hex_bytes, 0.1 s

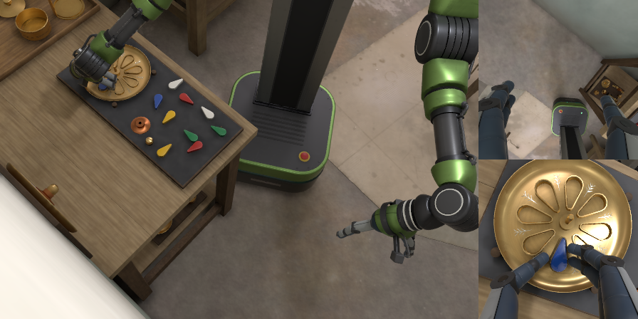R -341 1225 805, 18 94 29, 96 -10 -25, 29, tips 0 -23 145, 12 22 146, -12 23 147. L 367 972 252, -2 100 -8, -98 0 21, 126, tips 0 75 145, 12 -74 147, -12 -74 147. Base. Camera 1264, 6 91 41, 100 -7 0

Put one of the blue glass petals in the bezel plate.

80B8007D6800800800C53800800800800800800800800800800800800800800800000800800800800800800800800800800800800
